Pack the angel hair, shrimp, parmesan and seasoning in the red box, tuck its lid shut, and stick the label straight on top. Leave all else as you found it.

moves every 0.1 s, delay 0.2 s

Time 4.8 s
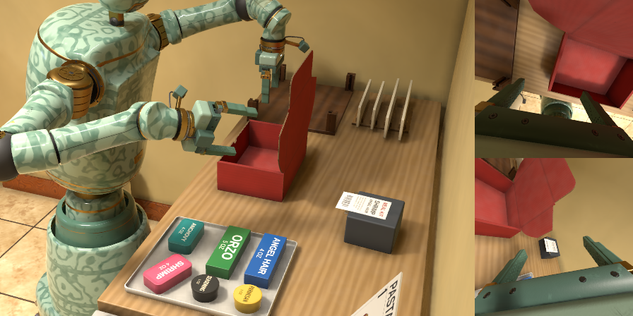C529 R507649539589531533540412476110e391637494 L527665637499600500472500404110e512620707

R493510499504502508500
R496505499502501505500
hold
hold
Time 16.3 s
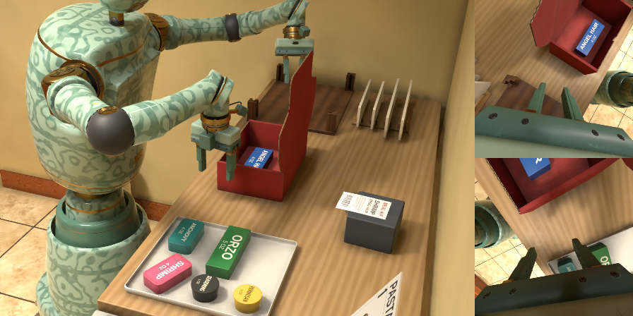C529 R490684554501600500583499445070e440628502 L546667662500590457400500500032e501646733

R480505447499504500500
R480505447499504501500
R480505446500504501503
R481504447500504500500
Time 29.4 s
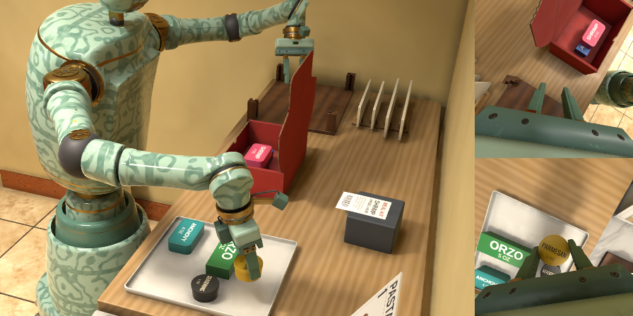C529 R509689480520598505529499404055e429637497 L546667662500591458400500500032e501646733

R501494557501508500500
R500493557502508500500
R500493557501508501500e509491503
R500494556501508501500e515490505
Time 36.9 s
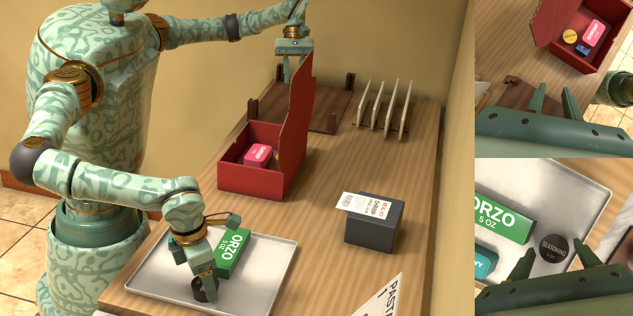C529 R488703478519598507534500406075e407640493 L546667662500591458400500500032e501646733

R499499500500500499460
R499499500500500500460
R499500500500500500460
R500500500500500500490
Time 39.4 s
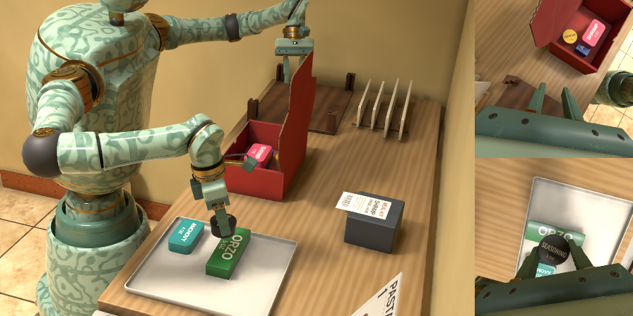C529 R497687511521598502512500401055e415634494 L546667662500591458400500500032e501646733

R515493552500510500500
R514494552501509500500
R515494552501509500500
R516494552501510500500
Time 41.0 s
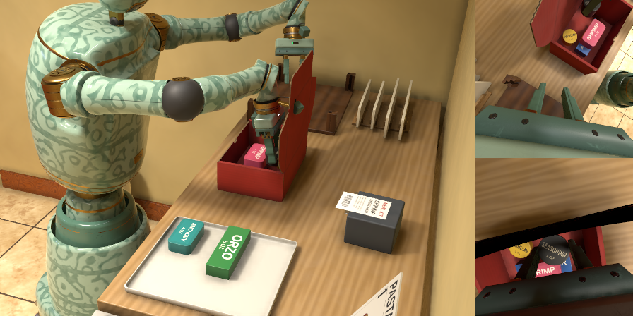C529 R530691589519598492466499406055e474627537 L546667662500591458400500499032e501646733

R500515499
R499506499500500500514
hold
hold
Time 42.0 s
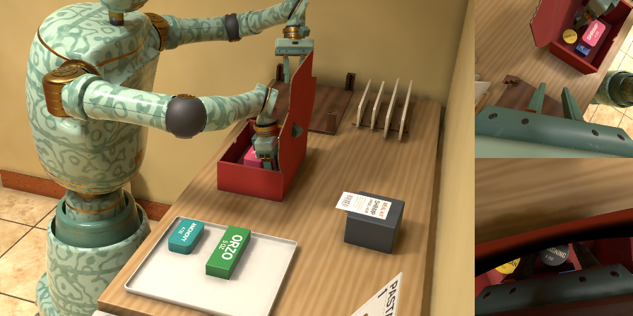C529 R531705588520598493466500406069e475636537 L546667662500591458400500500032e501646733

R499475500500500499500e493479505 L498475501500500499500e495474499
R499472501e493479505 L498472501e496472498
R500472500e493479505 L499472500e496472497
R500474500e493480505 L500474499e496474497
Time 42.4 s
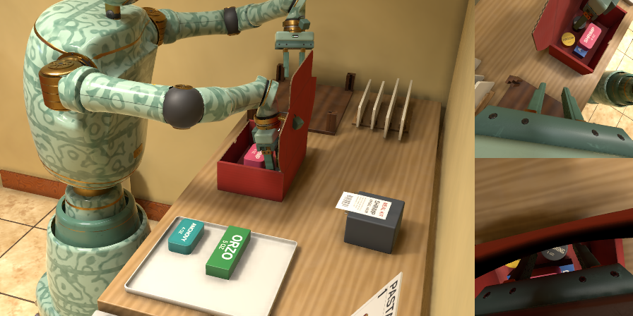C529 R531698588520598493465500406069e473629539 L546661662501591458400500499032e499639733

R499478500e494481505 L499477500e496476497
R499480500e494483505 L499480500e496478498
R499480500e494484505 L500481500e496478497
R500478500e494483505 L500479500e496476497
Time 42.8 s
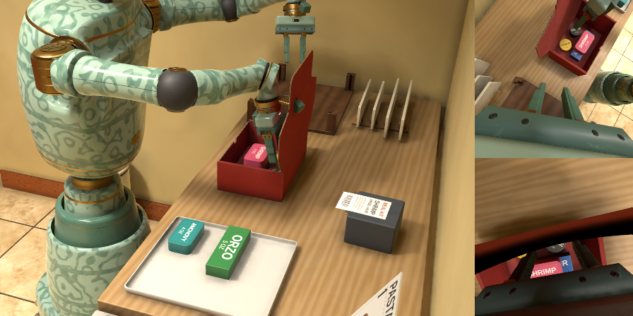C529 R531687588520598493466500406069e470620541 L546649662501591458400501500032e498627732

R500478500e495483506 L500478500e496476497
R500482500e495486506 L500481500500500500500e496478497
R500489500e496492506 L500489500e497483497
R500496500500500500500e498499503
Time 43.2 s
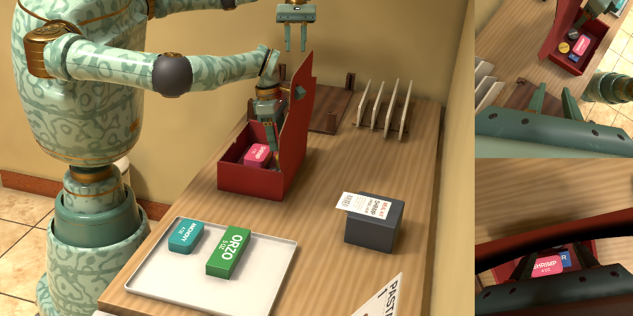C529 R531678588520598493466500406069e468613543 L546641662501591458400500500032e496617731

L500500500
hold
L500498500500500500500
hold
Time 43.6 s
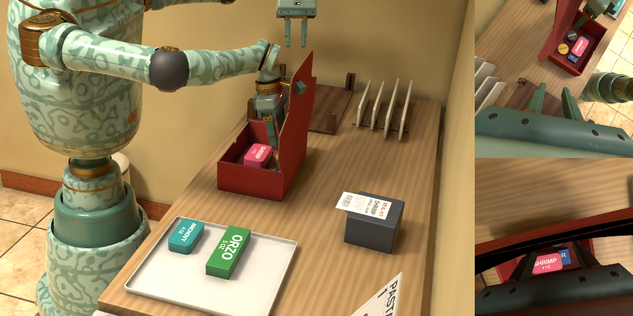C529 R531676588519598493466500406069e467612544 L546639662500591458400500500032e495614730

R498498498500499500500 L500499498501501500500
R494497491501494498500 L504501492504504499500
R490494483502488495500 L508504484508506498500
R486492477503485493500 L510506477511508498500
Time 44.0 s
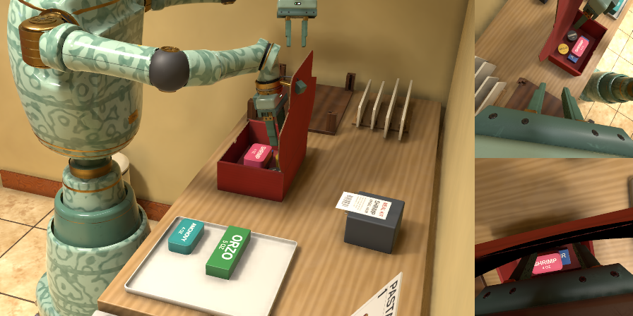C529 R531675588520598493466500406069e466612544 L546638661500591458400500500032e496613729

R484491474504483492500 L512507475513510498500
R483490474504482492500 L513507475514511497500
R483491474504482492500 L513507475514511497500
R483491475503482492500 L513507474513510497500
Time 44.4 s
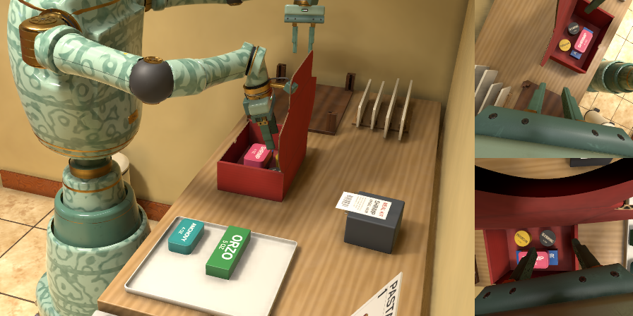C529 R526673579529596502486506401069e457613528 L551641653497596472401501512032e502611716

R483491475503482493500 L513507475513510497500
R483490475504482493500 L512506479511509497500
R483490475504483493500 L509504484508507497500
R485490476503483492500 L505502491505504498500
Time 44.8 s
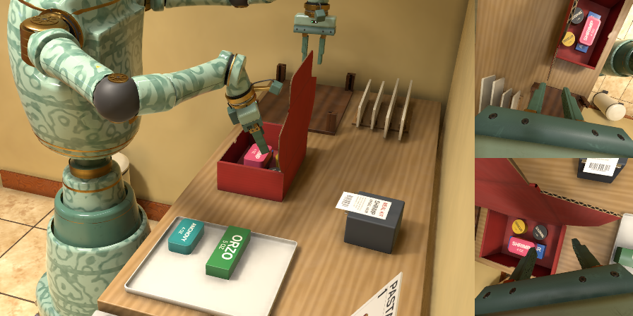C529 R519669568538591516514511402069e442616513 L557645643498600491404500528032e506607695

R487491478503482492500 L502500497
R489491480504482492500 L500500500501500499500
R492491481504482492500
R496491483503482492500
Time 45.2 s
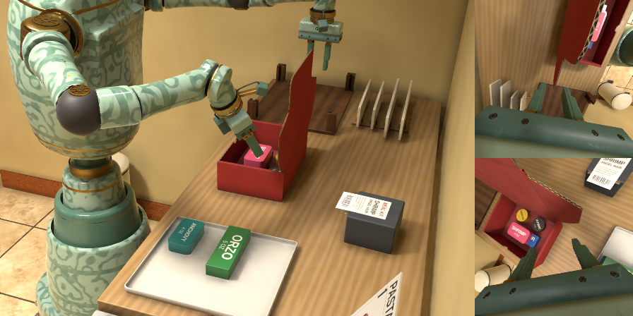C529 R512665558542585531540513409069e427618504 L559646638499600500406499534032e506606685

R500492486503482492500 L500499500
R505492489504482492500
R508492492504482492497
R512493494503482492500
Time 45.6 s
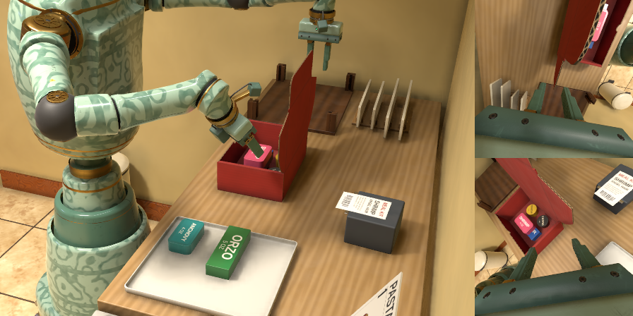C529 R510661551541578547564512424069e420620501 L559646638500600500406500534032e506606685

R515493496503482492500
R520494497503482492487
R524496499503483493466
R525498501502486494500
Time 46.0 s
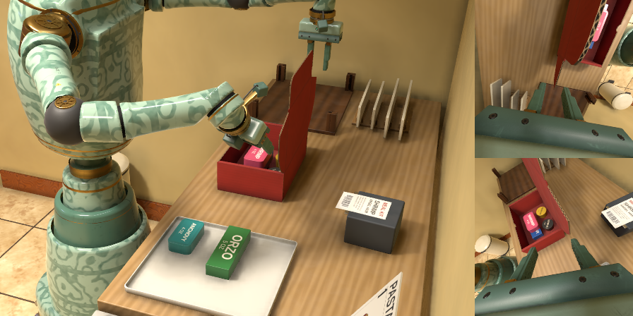C529 R515658548535571562583507445066e424623503 L559646638500600500406500534032e506606685

R522499502502489495500
R513499501501494496500
R505499501500498498500
hold
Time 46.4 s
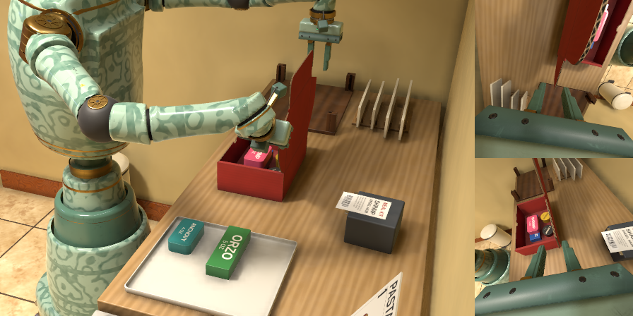C529 R525658548526565572593502464032e438625512 L560646638500600500406500534032e506606685

R500499500
hold
hold
R503509509 L498512502
R506518518 L497524504
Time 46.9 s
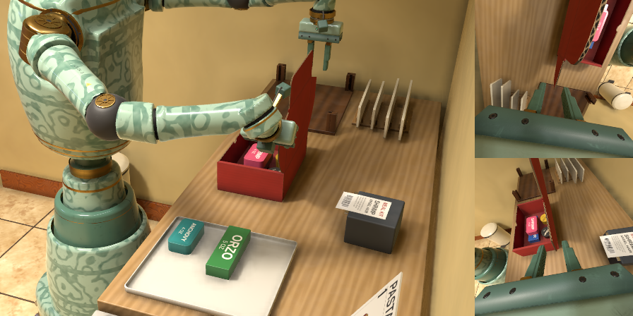C529 R527658548526564572594500466032e440625513 L559646638500600500406500534032e506606685

R508521523 L498530504
R507517521 L499527502
R504510512 L499516500
hold
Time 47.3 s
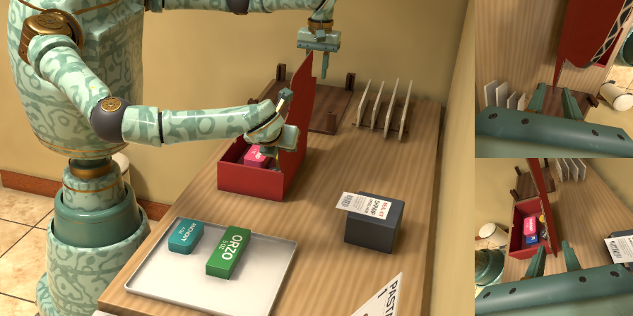C529 R529664554526564572594500466032e442628516 L559654639500600500406500534032e506611687

hold
R499499500500500500468 L499500500500500500468
hold
hold
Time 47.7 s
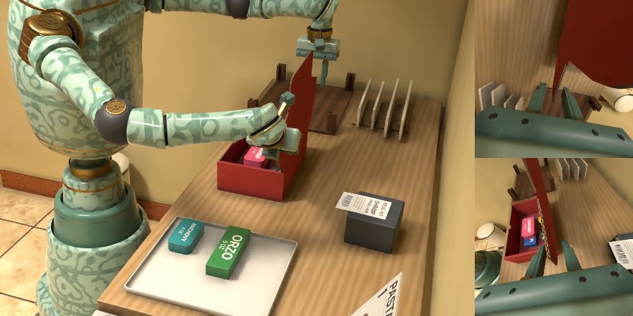C529 R530666557526564572594500466032e443630517 L559658639500600500406500534032e506614688

hold
hold
hold
L499499500500499500500
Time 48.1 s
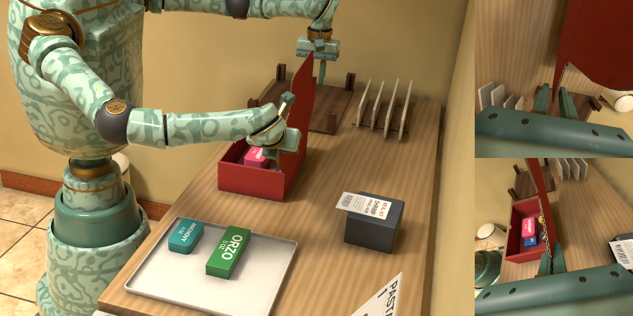C529 R530666557526564572594500466002e443630517 L559659639500600500406500534005e506614688

R498499502499506500500e491498492 L496499501500494500500
R496500503499512500500 L493499502500488500500
R493500504499516500500 L490499501500483500500
R492500504500518500500 L489499501500481500500
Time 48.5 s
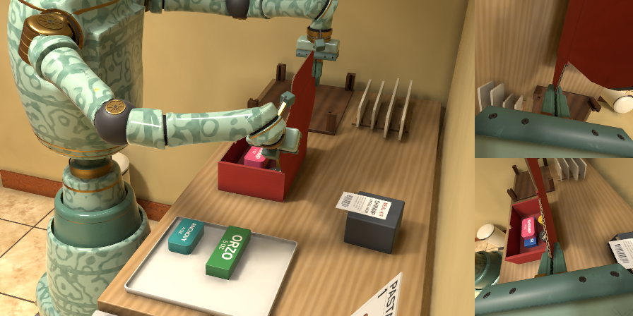C529 R530666557528564571593500463002e442630516 L558659639500600500405500531002e506614689

R492500505500519500500 L489499500500481500500
R493500506500519500500 L489499500500480501500
R494500506500519500500 L489498499500480501500
R494500507500518501500e489490492 L490498499500480501500
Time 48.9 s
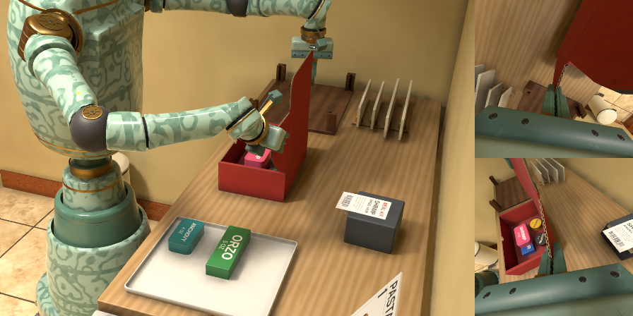C529 R528666558546564561580499440002e431630509 L554659640501600500400501506002e506613694

R494500508500518501500e493490494 L490498498500480501500
R494500508500518501500 L489499497500480501500
R495500508500518500500 L489499496499480500500
R495500509500518500500 L489498496499480500500
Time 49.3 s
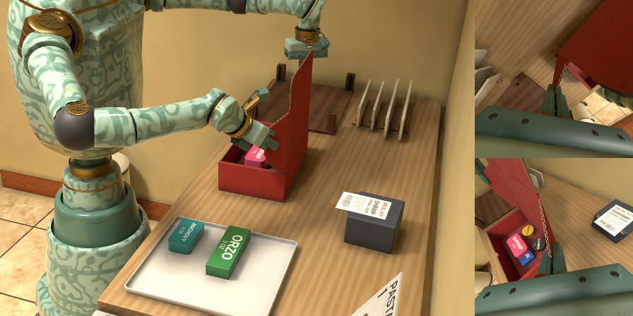C529 R525666561562564545559500420002e426626505 L550659640500600500403500477002e506612696

R496501509500518500500 L490499495499480500500
R497501509500518499500 L490499495499481500500
R497501509500518499500 L489499495498481499500
R497502509500518498500 L489500494498481498500
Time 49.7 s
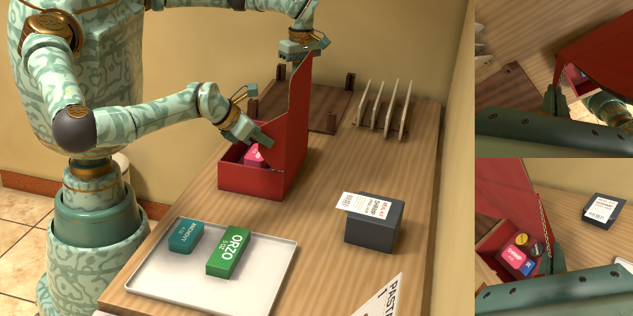C529 R523666563573564526534499406002e426629506 L546659638501600500414501450002e506610699

R497503509500518497500 L488501494497481497500
R496503509500518495500 L488501494497481496500
R496504510500517494500 L488502494496482496500
R497505510500517493500 L488503494495482495500
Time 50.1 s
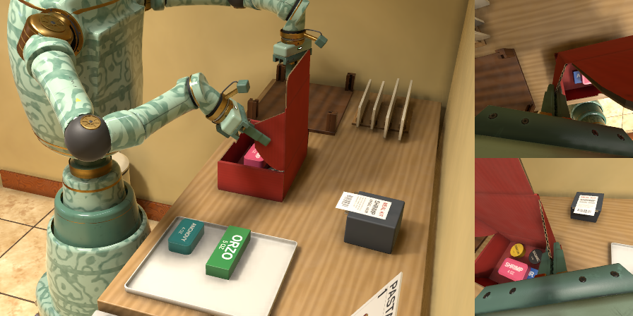C529 R522667567579561504506498400002e430636511 L541659636505600498431502428002e506608701

R496506510500516492500 L487504495494483494500
R496506510500515491500e508526525 L487505495494484493500
R495508509500515489500e505526525 L487507495493485492500
R494509509500513488500 L486509496492487490500
